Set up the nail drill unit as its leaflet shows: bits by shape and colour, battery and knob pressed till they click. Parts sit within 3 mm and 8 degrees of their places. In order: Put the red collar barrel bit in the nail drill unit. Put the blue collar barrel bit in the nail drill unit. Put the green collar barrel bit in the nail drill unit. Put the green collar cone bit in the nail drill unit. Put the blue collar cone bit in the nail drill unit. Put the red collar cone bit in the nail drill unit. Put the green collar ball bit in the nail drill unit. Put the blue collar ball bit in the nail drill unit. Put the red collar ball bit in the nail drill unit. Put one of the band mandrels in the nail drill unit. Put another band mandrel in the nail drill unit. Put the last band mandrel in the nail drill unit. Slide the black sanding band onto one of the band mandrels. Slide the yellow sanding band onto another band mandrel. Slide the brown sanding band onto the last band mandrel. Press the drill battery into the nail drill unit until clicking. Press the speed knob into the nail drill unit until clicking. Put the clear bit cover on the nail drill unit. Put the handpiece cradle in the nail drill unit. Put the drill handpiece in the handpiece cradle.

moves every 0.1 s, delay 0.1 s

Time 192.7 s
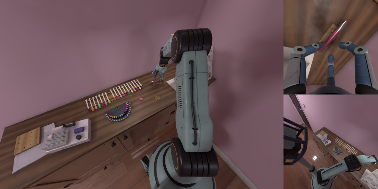C552 R538645415496598517461483590045t500467647i528516647m478513650e540538331 E469552

R500501500m506497499
R500505500m506497499
R500509501m506496498
R500511502m506496498
R500511502m506496498
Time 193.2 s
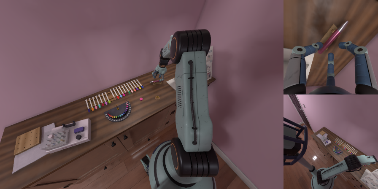C552 R538647416496599517461483591039t500467647i528516647m485509649e540539331 E469552

R499512502m506497499
R499511502m504498499
R500510501
R500508501
R500506500
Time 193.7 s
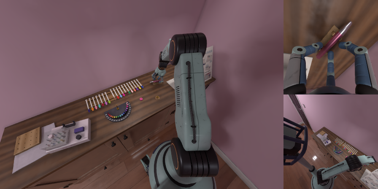C552 R537654417496599517461483590034t500467647i528516647m491505647e540542334 E469552

R500504499
R500502498
R501501497
hold
hold
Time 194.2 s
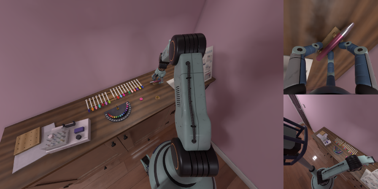C552 R538655416496598517461483590034t500467647i528516647m491505647e540542334 E469552

hold
Rt500505501i495497500m504497498
hold
Rt500506501i495497500m504497498
Rt500507500i496498500m505497498
Rt500508499m505497498
